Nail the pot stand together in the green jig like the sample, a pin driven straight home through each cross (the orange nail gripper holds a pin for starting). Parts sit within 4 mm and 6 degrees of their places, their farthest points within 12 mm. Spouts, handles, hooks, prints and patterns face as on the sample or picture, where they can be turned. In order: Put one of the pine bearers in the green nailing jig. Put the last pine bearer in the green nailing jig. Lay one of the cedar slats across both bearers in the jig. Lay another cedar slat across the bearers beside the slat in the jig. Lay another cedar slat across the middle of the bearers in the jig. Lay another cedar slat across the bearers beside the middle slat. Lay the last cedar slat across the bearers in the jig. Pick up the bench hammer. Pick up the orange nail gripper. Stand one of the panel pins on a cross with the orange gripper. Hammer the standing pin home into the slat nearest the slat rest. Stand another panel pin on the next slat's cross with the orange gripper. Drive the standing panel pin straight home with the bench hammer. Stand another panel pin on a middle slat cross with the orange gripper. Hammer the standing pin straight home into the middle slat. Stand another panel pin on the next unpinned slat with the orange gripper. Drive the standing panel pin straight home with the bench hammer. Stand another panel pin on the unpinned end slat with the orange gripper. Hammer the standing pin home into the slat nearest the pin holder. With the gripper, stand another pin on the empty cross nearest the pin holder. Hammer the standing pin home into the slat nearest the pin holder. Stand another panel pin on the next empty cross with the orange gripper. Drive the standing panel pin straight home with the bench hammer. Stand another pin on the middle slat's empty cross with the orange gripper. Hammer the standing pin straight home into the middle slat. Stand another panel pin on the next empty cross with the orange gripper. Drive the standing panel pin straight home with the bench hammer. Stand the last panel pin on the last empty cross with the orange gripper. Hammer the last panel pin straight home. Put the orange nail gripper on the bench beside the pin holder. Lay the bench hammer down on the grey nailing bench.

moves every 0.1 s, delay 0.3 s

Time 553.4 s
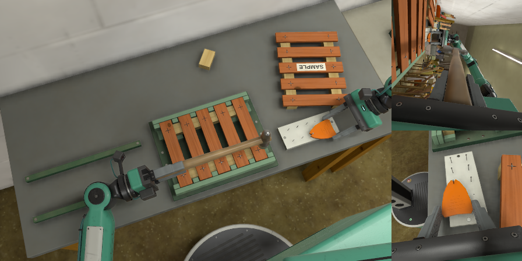C570 R599758346433570476466500594055e688656313 L495725309594490532491401496032e442742199

R500480499 Le505502501
R500473498 Le505503501
R490474495 Le504503501
R475481491 Le504502501
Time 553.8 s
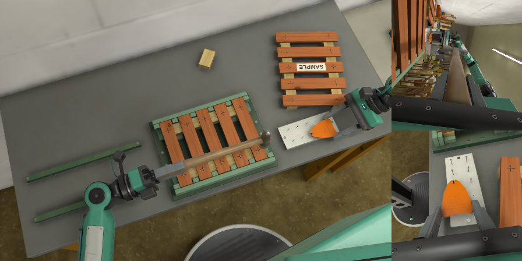C570 R599755346434571476466500594055e688655312 L495725310594490532491400496032e442742199

R461490487 Le504502501
R453496484 Le505502501
R451498483 Le505503501
R453498484 Le505503501
